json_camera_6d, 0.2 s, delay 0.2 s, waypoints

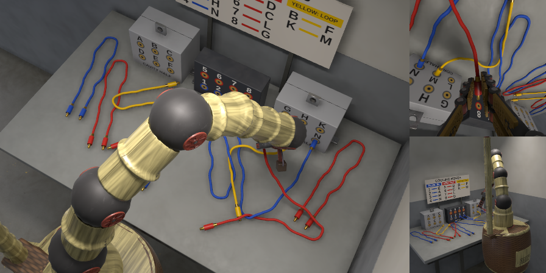R 177 13 1468, -11 8 99, -98 14 -12, 15. Base. Camera 1450, 2 -50 -87
{"arm": {"position": [0.177, 0.013, 1.468], "rotation": [0.145, 0.987, -0.065, -0.984, 0.137, -0.117], "gripper": 0.015}, "base": [0.000, 0.000, 0.000]}

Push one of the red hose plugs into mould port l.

{"arm": {"position": [0.217, -0.020, 1.510], "rotation": [-0.350, 0.926, -0.142, -0.932, -0.330, 0.150], "gripper": 0.000}, "base": [0.000, 0.000, 0.000]}
